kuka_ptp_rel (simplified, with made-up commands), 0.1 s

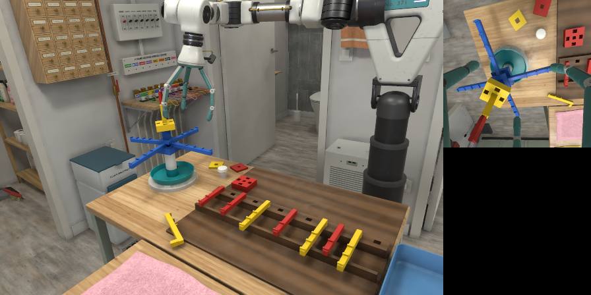R joints 109 82 -107 96 -97 84 144, 491 -502 1089, 16 -13 -98, 63 78 0, 142, tips 0 -84 199, 64 37 200, -64 37 199. Torso joints 469. Base. Camera 1140 169 1339, -71 -59 -38, -61 79 -7

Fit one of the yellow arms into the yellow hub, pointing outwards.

PTP_REL {A1 0.20, A2 0.04, A3 0.64, A4 0.03, A5 0.10, A6 0.79, A7 -0.11}
GRIP(140.1)
SET_thumb({thumb_x 0.0, thumb_y 1.4, thumb_z 0.0})
SET_torso({t1 -5.2})
